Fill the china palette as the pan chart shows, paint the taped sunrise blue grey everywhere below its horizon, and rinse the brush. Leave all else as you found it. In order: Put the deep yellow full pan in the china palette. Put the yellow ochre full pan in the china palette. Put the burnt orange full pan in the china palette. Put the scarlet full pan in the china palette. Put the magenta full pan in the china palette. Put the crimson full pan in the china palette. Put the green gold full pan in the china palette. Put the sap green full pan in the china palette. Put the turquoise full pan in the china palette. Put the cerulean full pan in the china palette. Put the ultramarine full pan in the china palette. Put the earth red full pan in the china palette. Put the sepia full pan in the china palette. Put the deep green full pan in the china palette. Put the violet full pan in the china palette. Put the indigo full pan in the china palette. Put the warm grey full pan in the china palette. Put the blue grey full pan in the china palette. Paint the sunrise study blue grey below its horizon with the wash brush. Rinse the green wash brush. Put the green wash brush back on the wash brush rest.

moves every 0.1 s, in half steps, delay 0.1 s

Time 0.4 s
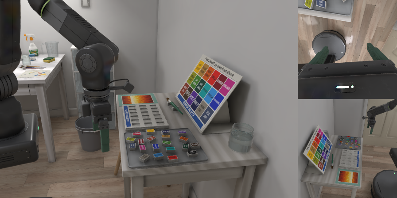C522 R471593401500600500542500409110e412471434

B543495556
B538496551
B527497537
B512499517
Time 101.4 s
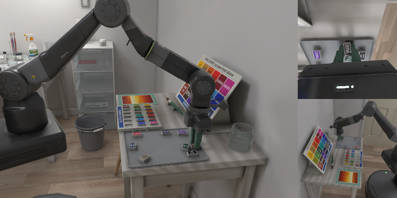C522 R543619429500600500523500403019e470506449

R498494502
R498482502500500498496
R494468503
R479456517500502500500
R460454539
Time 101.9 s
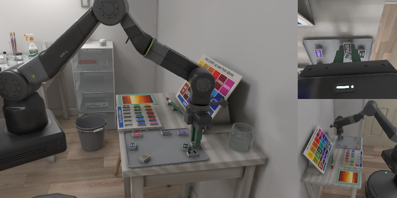C522 R542615430501600500523500403019e467502450

R444468559500502500500
R430486569
R425498575500502500500
R425498575
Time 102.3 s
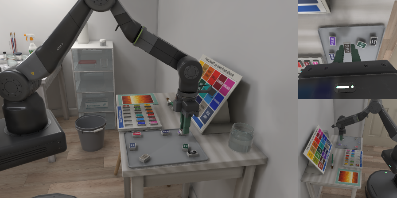C522 R530610443501600500522500402019e458491458

R425498575502504502500
R425498575
R425500577500502500500
R425498577500502500500
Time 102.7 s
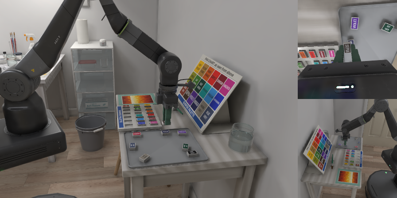C522 R515610459500600500520500402019e448484466

R425498575
R425498575500502500500
R425498575500504500500
R427498575
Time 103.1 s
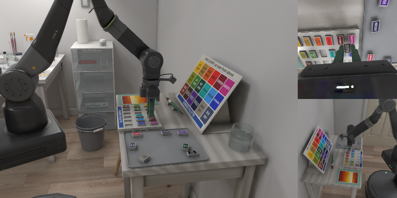C522 R499610475500600499518499402019e439479474

R427500575502502500500
R425500575
R428502571502502500500
R435504564
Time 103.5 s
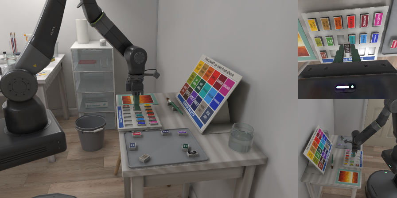C522 R484610491501600500517500401019e429476481

R454514544500502502500
R474520525
R491514509
hold
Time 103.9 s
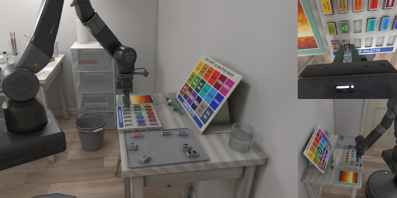C522 R475613499500600499515500401019e428476486

hold
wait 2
R500500498
hold
hold
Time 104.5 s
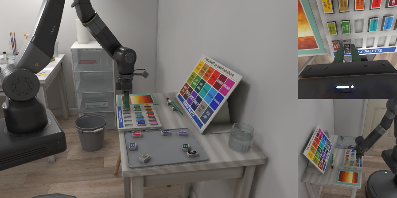C522 R476613499500600500515500401019e428476486

hold
R498504498
R498510498
R500516500
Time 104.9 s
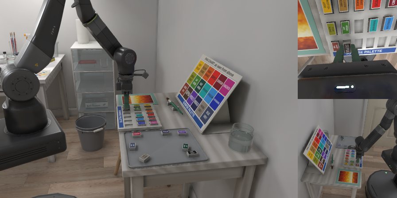C522 R476615499500600500515500401019e429477486

R500516500
R498514500
R498510498500500498510
R498506500502500498506
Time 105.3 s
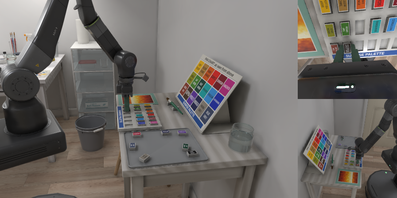C522 R476618499500600500515500401019e431479488

hold
hold
hold
hold
